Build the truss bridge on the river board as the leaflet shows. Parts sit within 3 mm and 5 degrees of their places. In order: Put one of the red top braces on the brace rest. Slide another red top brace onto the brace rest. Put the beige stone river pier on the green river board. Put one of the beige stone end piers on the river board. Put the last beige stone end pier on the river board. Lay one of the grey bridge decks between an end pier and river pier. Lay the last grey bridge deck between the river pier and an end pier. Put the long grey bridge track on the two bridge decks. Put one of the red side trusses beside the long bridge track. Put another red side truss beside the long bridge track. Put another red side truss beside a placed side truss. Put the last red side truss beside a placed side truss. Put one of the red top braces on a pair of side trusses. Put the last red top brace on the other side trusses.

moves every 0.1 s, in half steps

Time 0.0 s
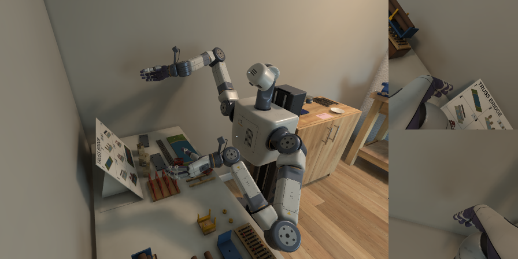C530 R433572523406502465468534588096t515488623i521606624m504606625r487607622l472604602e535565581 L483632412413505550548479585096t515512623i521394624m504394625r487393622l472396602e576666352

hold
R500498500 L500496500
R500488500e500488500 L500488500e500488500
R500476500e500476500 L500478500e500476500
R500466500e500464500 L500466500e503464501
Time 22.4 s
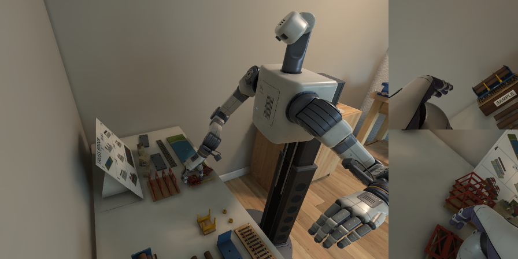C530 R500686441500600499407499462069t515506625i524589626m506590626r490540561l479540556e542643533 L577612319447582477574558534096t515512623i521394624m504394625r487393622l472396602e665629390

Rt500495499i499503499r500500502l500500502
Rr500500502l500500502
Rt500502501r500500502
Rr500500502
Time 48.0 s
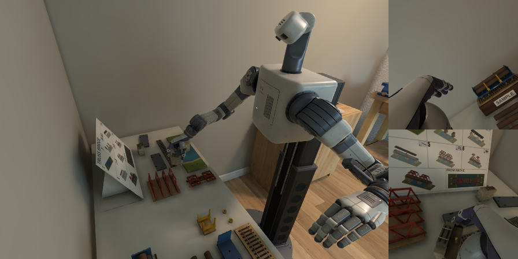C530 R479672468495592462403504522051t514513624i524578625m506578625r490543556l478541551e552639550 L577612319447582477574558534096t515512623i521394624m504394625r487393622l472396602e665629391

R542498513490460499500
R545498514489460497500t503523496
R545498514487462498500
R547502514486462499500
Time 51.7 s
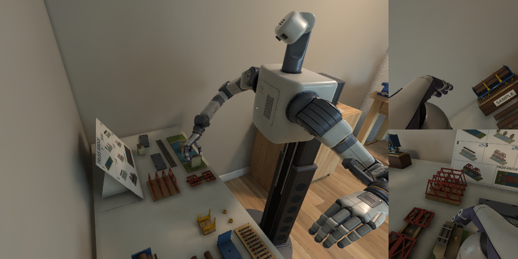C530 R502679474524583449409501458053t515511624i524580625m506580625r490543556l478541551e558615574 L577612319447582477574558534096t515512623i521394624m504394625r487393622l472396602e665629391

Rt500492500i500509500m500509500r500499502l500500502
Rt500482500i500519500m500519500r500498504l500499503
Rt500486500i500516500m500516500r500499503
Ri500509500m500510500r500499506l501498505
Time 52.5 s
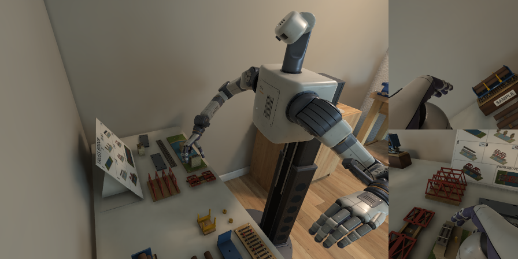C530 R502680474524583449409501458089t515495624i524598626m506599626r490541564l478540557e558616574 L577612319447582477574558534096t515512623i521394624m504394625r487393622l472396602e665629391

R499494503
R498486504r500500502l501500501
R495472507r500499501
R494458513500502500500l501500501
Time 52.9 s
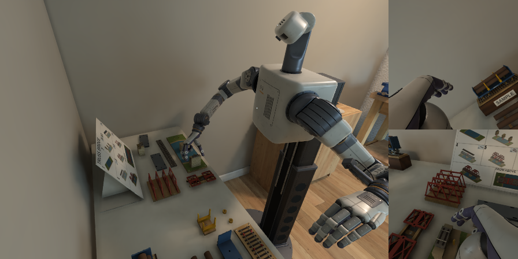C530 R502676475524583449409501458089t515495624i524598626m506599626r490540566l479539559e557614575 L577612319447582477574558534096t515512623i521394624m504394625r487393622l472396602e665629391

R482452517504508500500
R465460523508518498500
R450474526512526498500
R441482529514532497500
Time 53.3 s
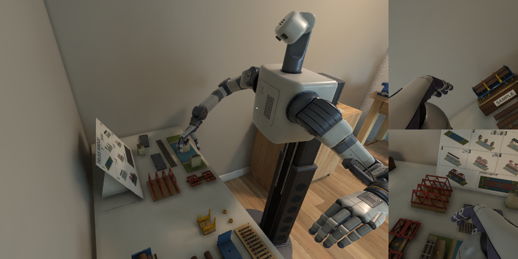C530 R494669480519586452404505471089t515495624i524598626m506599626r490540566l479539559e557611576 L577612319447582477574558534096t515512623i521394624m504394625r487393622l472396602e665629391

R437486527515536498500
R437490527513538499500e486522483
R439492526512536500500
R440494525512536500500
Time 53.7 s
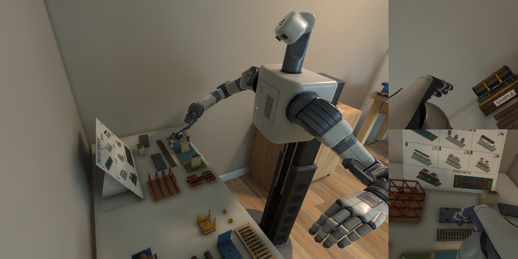C530 R481667486508589456400507497089t515495624i524598626m506599626r490540566l479539559e555615573 L577612319447582477574558534096t515512623i521394624m504394625r487393622l472396602e665629391

R442496524512538500500
R444498523512538500500
R446496522510538501500
R446496522508538502500
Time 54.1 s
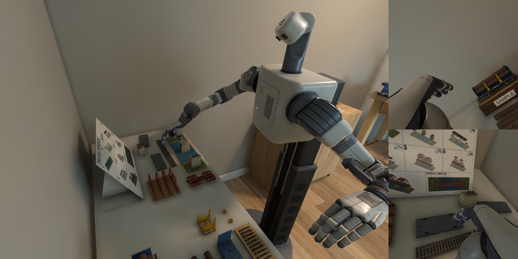C530 R471666490498592461402506520089t515495624i524598626m506599626r490540566l479539559e551622567 L577612319447582477574558534096t515512623i521394624m504394625r487393622l472396602e665629391

R446498522506538503500
R445498520505538504500
R446500522504538502500
R446500522504540502500
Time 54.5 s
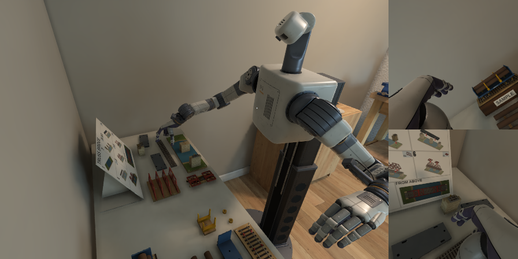C530 R458666495485593467413504549089t515495624i524598626m506599626r490540566l479539559e546628559 L577612319447582477575558534096t515512623i521394624m504394625r487393622l472396602e665629391

R446500522503540505500
R445500520501538506500
R441502522501538506500e468514456
R439502523499538505500
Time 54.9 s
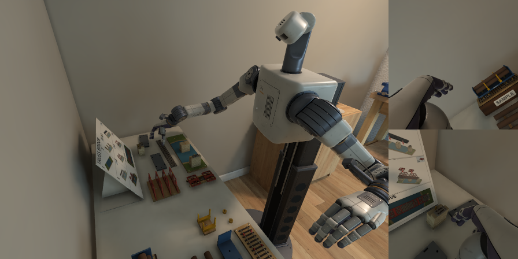C530 R446666500474593473429500570089t515495624i524598626m506599626r490540566l479539559e541632550 L577612319447582477575558534096t515512623i521394624m504394625r487393622l472396602e665629391

R437504522497538506500
R437506522497538506500
R438508521498536508500
R441510518496532509500
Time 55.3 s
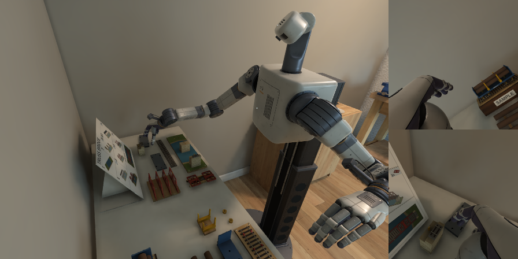C530 R433667505463591479449499586089t515495624i524598626m506599626r490540566l479539559e534634540 L577612319447582477574558534096t515512623i521394624m504394625r487393622l472396602e665629391

R450514513495526507500
R467516507498518504500
R483512503499510503500
R494506501
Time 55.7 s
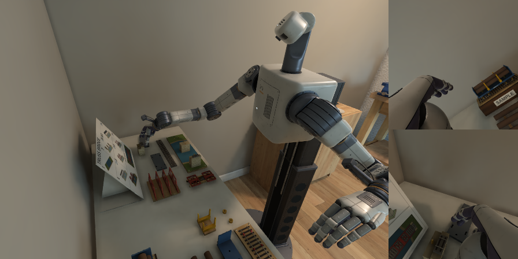C530 R427670506459589481459500591089t515495624i524598626m506599626r490540566l479539559e529634533 L577612319447582477575558534096t515512623i521394624m504394625r487393622l472396602e665629391

hold
hold
hold
hold
R499500498e504510486
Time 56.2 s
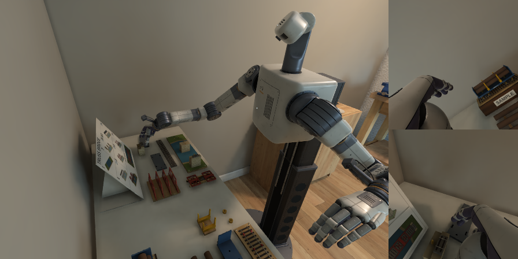C530 R426670506458589482459500591089t515495624i524598626m506599626r490540566l479539559e529634533 L577612319447582477574558534096t515512623i521394624m504394625r487393622l472396602e665629391

Re513526467
Re520536450
R500500500e521536444
Re519532441
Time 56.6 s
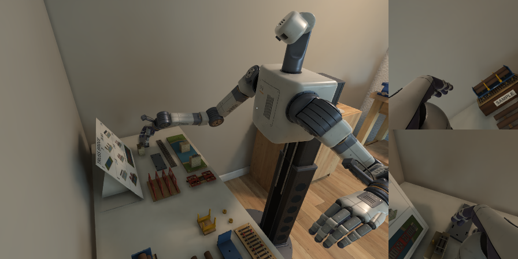C530 R426670506458589481459500591089t515495624i524598626m506599626r490540566l479539559e533640525 L577612319447582477574558534096t515512623i521394624m504394625r487393622l472396602e665629391

Re519528436
Re516524435
hold
R500500500500502500500e504508479
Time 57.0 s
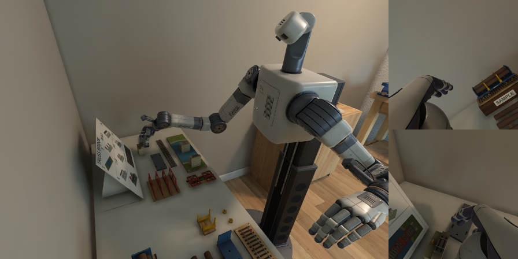C530 R426670506458589481459500591089t515495624i524598626m506599626r490540566l479539559e536645514 L577612319447582477574558534096t515512623i521394624m504394625r487393622l472396602e665629391

R501500502e502502492
hold
R500500500
hold
R499502498t500505500i500497500m500496500
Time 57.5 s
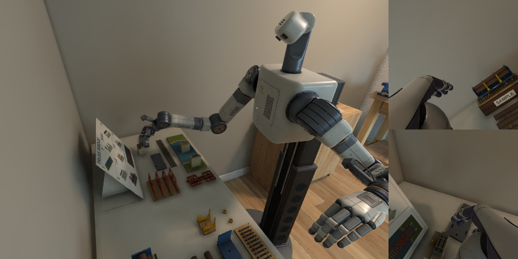C530 R426670506458589482460500592089t515495624i524598626m506599626r490540566l479539559e536645513 L577612319447582477575558534096t515512623i521394624m504394625r487393622l472396602e665629391

R496510498e495496507
R491520496i500497500m500496500e491492512
R484532496t500504500i500497500m500495500e485490511
R479540491t500504500i500497500e485490497
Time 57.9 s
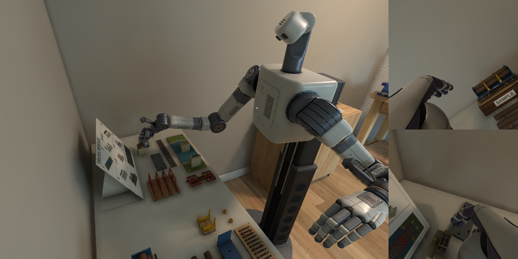C530 R425674506458589482460500592079t515500625i524594626m506594626r490540566l479539559e534644514 L577612319447582477574558534096t515512623i521394624m504394625r487393622l472396602e665629391

R479544491t500504500i500497500m500495500e485492490
R483538491t500504500i500497500m500495500
R487528494t500504500i500497500m500495500
R493516495t500504500i500497500m500495500
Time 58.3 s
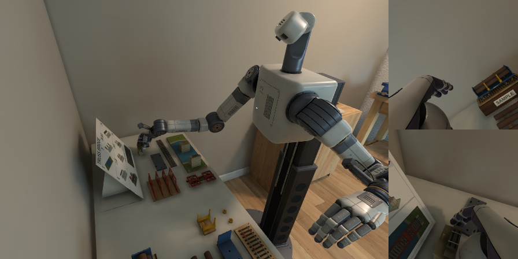C530 R421681504458589482460500592069t515505625i524591626m506587626r490540566l479539559e532642512 L577612319447582477574558534096t515512623i521394624m504394625r487393622l472396602e665629391

Rt500504500i500497500m500495500
Rt500504500i500497500m500495500
Rt500504500i500497500m500495500
Rt500504500i500497500m500495500
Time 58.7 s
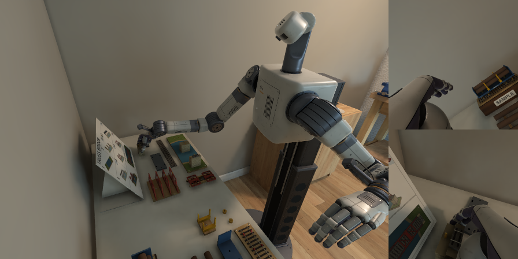C530 R421682504458589482460500592060t515509625i524587626m506582626r490540566l479539559e532642512 L577612319447582477574558534096t515512623i521394624m504394625r487393622l472396602e665629391

Rt500504500i500497500m500498500
Rt500504500i500497500m500501500
Rt500499500i500497500
Ri500496500
Ri500496500
Ri500496500m500499500
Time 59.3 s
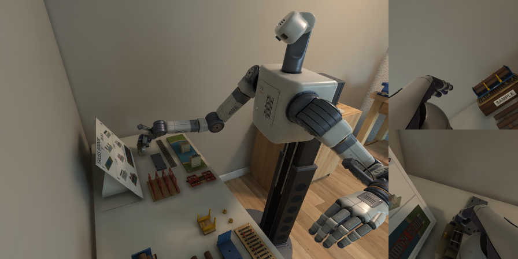C530 R421682504458589482460500592056t515510625i524581626m506582626r490540566l479539559e532642512 L577612319447582477574558534096t515512623i521394624m504394625r487393622l472396602e665629391

Ri500495500
Rt500501500i500500499
Rt500509499i500497499m500496499r500500499l500500499
Rt501518498i499493499m500492498r500500497l500500497
Rt501523497i499489499m500490498
Rt501521497m500490498r500500497
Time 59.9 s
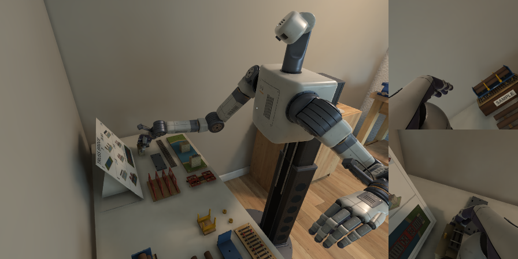C530 R421682504458589482460500592051t515513624i524579625m506579625r490540564l479539557e532642512 L577612319447582477574558534096t515512623i521394624m504394625r487393622l472396602e665629391

Rt502522496i499487498m500488497r500500497l501501498
Rl501501498
Rr500500497l501501498
Rr500501497l500500498
hold
Rr500501497l500500498
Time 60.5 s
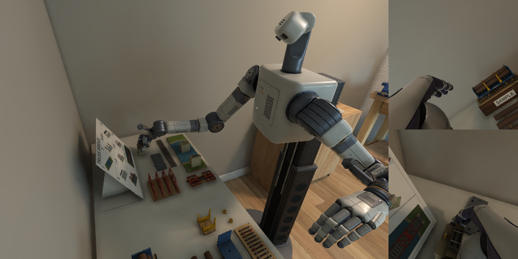C530 R421682504458589482460500592051t515513624i524579625m507579625r490541559l478540553e532642512 L577612319447582477574558534096t515512623i521394624m504394625r487393622l472396602e665629391

R500496500
R501486502502498499500
R507476508503492498500r500501499l500501499
R519472517505482497500
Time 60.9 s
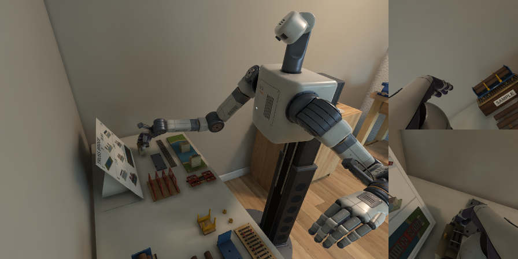C530 R421679505460590482456499590051t515513624i524579625m507579625r490541557l478541552e532642513 L577612319447582477575558534096t515512623i521394624m504394625r487393622l472396602e665629391

R531472526506474494500
R542476533508466493500m499489498r500501499l500501499
R543480535508462493500
R544486537506460494500
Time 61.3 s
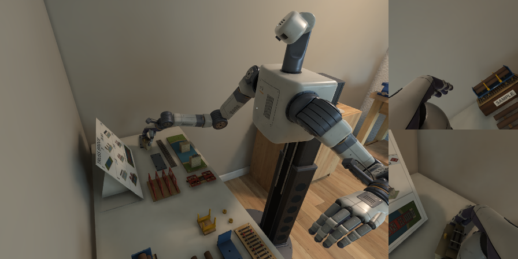C530 R429675510468592478439497579051t515513624i524579625m506579625r490542556l478542551e539645525 L577612319447582477574558534096t515512623i521394624m504394625r487393622l472396602e665629391

R541488536503462494500
R543492535503460494500e538486582
R541492532504460495500e535480581
R540494534502460496500
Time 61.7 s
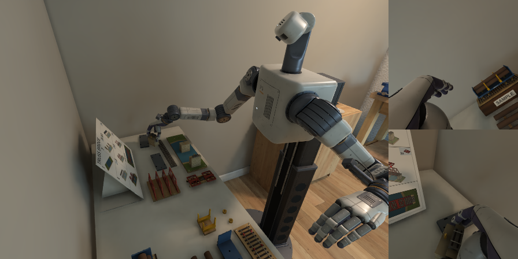C530 R439673517479594473418498557051t515513624i524579625m506579625r490542556l478542551e547642540 L577612319447582477574558534096t515512623i521394624m504394625r487393622l472396602e665629391

R539494533500460496500
R539494533500460496500
R539494533500460496500
R538494534498462497500
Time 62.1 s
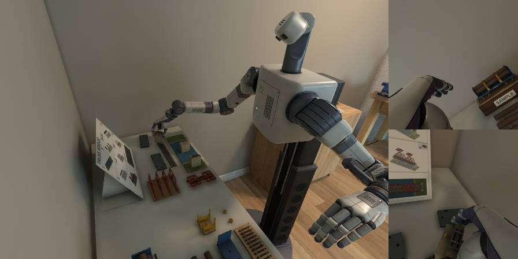C530 R446673523489595470406500535051t515513624i524579625m506579625r490542556l478542551e554636555 L577612319447582477574558534096t515512623i521394624m504394625r487393622l472396602e665629391

R538496534496460498500
R539496533496460498500
R539498533494460497500
R540498534494462497500
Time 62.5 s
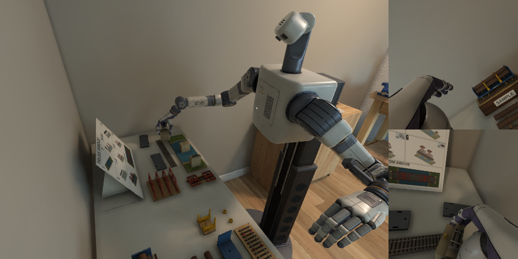C530 R456672530501594465400503504051t515513624i524579625m506579625r490542556l478542551e559627566 L577612319447582477574558534096t515512623i521394624m504394625r487393622l472396602e665629391

R542500533492462498500
R543500535490462499500
R543502535490460499500
R544504537491462501500
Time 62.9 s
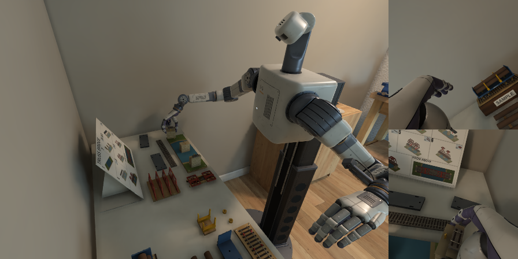C530 R465672538512591461403503478051t515513624i524579625m506579625r490542556l478542551e563621572 L577612319447582477574558534096t515512623i521394624m504394625r487393622l472396602e665629391

R541508532489466501500
R533510525491474501500
R524512518493480500500
R514514508496486500500
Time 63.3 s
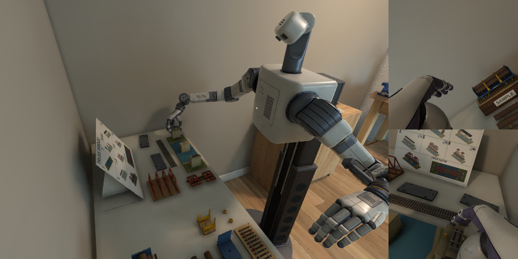C530 R471675542518589459408501461051t515513624i524579625m506579625r490542556l478542551e564622572 L577612319447582477574558534096t515512623i521394624m504394625r487393622l472396602e665629391

R505510504
R501506502500496500500
hold
hold
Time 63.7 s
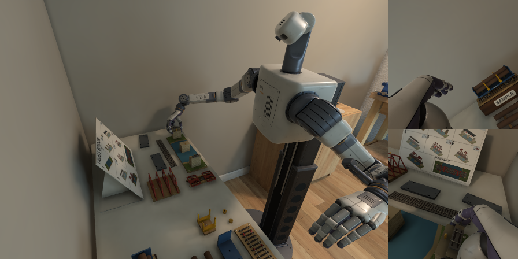C530 R471676543519589459409500459051t515513624i524579625m506579625r490542556l478542551e564622571 L577612319447582477574558534096t515512623i521394624m504394625r487393622l472396602e665629391

hold
R500500500
R499504498
R501508497501500502500
R502508499
R500506500
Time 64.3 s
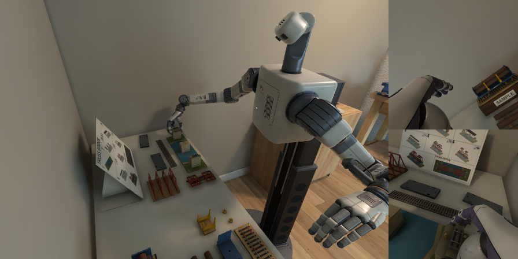C530 R472677542518589459409500459051t515513624i524579625m506579625r490542556l478542551e564623571 L577612319447582477575558534096t515512623i521394624m504394625r487393622l472396602e665629391

R500504500
R500506500
R500510500
R500510500
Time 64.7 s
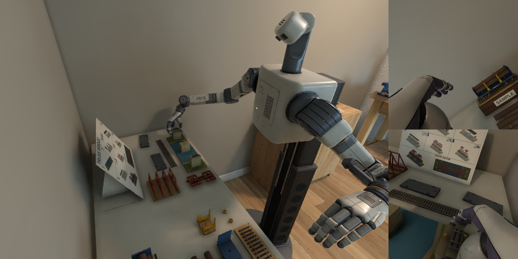C530 R471679542518589459409500459051t515513624i524579625m506579625r490542556l478542551e564624570 L577612319447582477574558534096t515512623i521394624m504394625r487393622l472396602e665629391

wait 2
Rt501514498i499493499m500493498
R500502500t500502500i500499500m500499500
Rt500498500i500502500m500502500
Rt500496500i500504500m500504500
Rt500493500i500508500m500508500r500499502l500499501
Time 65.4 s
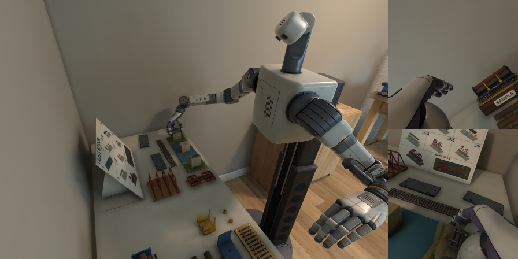C530 R471679542518589459409500459057t515510624i524582625m506582625r490542556l478542551e564624570 L577612319447582477574558534096t515512623i521394624m504394625r487393622l472396602e665629391

Rt500484500i500517500m500517500r500497503l501498504
Rt500488500i500514500m500514500r500499506l500499503
Ri500508500r500499504l501498506
Rt500499500r500500503l500499503
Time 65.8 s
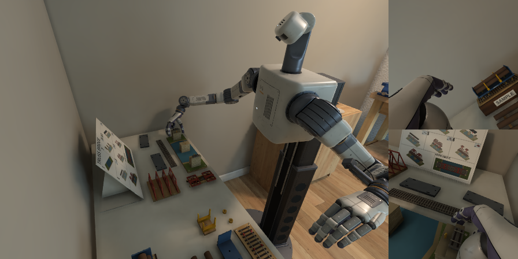C530 R471679542518589459409500459084t515497624i524596625m506596625r490540561l478540556e564624570 L577612319447582477574558534096t515512623i521394624m504394625r487393622l472396602e665629391

Rr500501504l500500503
Rl500500502
Rr500500503
R499496503
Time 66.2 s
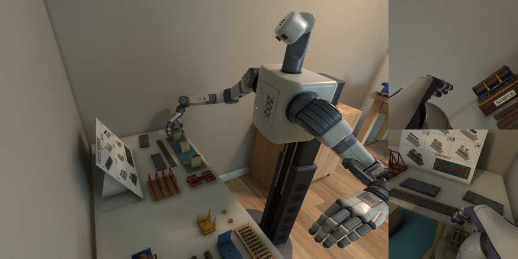C530 R471679542518589459409500459084t515497624i524596625m506597625r490541565l478540558e564624570 L577612319447582477574558534096t515512623i521394624m504394625r487393622l472396602e665629391

R499486503r500499501l501500501
R497472506
R495456507503500501500
R491446501505500504500l500499501
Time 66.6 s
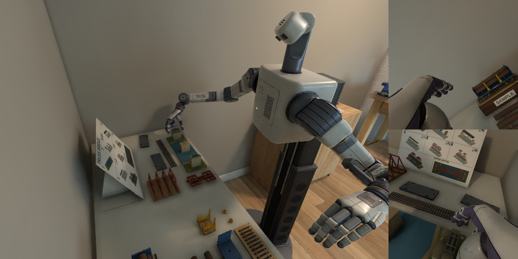C530 R471673544518590460409500459084t515497624i524596625m506597625r490540566l479540559e564622572 L577612319447582477574558534096t515512623i521394624m504394625r487393622l472396602e665629391

R486448480509500511500
R483464454513502515500
R477480432519504521500
R477494419522504527500
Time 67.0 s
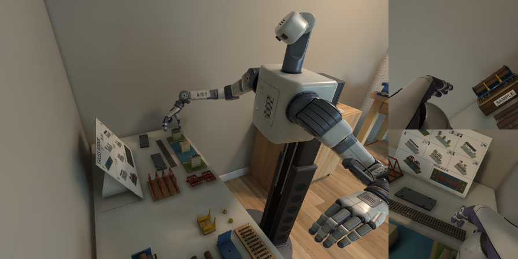C530 R466667534506595470409493460084t515497624i524596625m506597625r490540566l479539560e565619574 L577612319447582477574558534096t515512623i521394624m504394625r487393622l472396602e665629391

R475502413522504531500
R476510406523504528500
R472514399523502524500
R469518393521502516500
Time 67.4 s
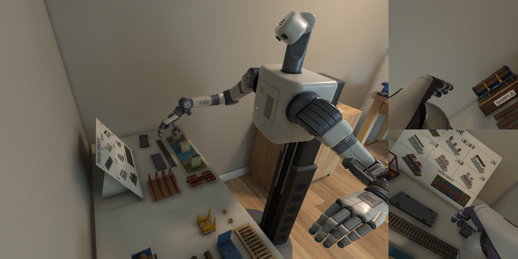C530 R460669515488598485410483460084t515497624i524596625m506597625r490540566l479539560e563626569 L577612319447582477574558534096t515512623i521394624m504394625r487393622l472396602e665629391

R466522393519502505500
R464524394516502496500
R464526396514500488500
R467530402511500482500
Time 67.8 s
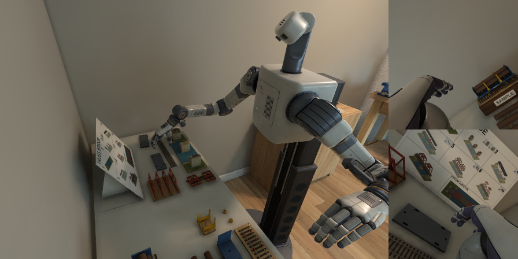C530 R453674494493600496409492459084t515497624i524596625m506597625r490540566l479539560e550636552 L577612319447582477575558534096t515512623i521394624m504394625r487393622l472396602e665629391

R469532414507500484500
R477532435506500490500
R487528461504500495500
R495520480503500498500
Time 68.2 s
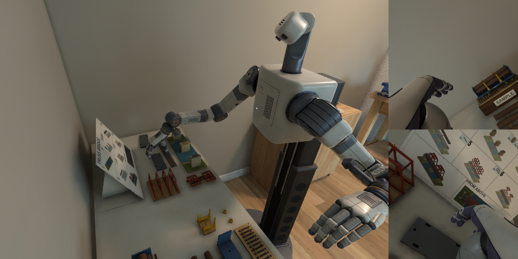C530 R450680483500600500409500459084t515497624i524596625m506597625r490540566l479539560e540640539 L577612319447582477575557534096t515512623i521394624m504394625r487393622l472396602e665629391

R500510496
R501504497
hold
hold
hold
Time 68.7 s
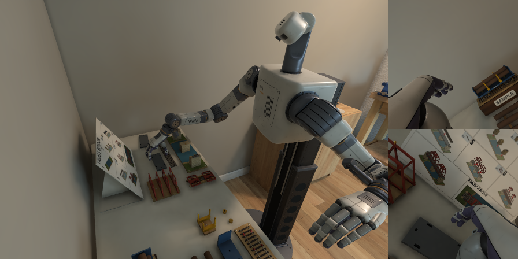C530 R450681482500600500409500459084t515497624i524596625m506597625r490540566l479539560e540640538 L577612319447582477574558534096t515512623i521394624m504394625r487393622l472396602e665629391

Re510516478
Re520532454
R500500500e526540437
Re524538429
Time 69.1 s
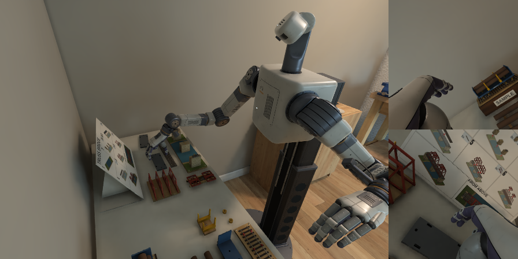C530 R449681482500600500409500459084t515497624i524596625m506597625r490540566l479539560e543645530 L577612319447582477574558534096t515512623i521394624m504394625r487393622l472396602e665629391

Re524534424
Re520528422
Re517522421
Re513516426
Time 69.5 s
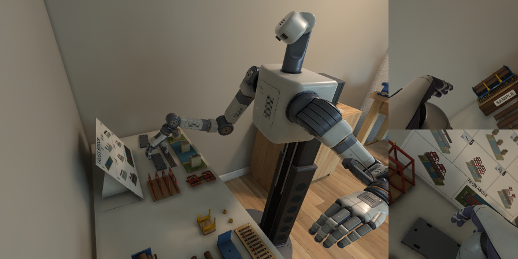C530 R449681482500600500409500459084t515497624i524596625m506597625r490540566l479539560e547651515 L577612319447582477574558534096t515512623i521394624m504394625r487393622l472396602e665629391

R500502500
hold
hold
hold
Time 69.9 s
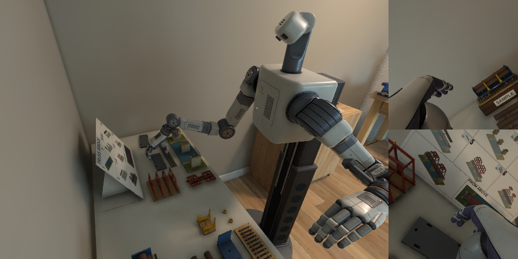C530 R449681482500600500409500459084t515497624i524596625m506597625r490540566l479539560e548652510 L577612319447582477574558534096t515512623i521394624m504394625r487393622l472396602e665629391

hold
R500508500t500504500i500497500m500497500
R500518500t500505500i500495500m500495500e501500511
R502532499t500505500e502498524
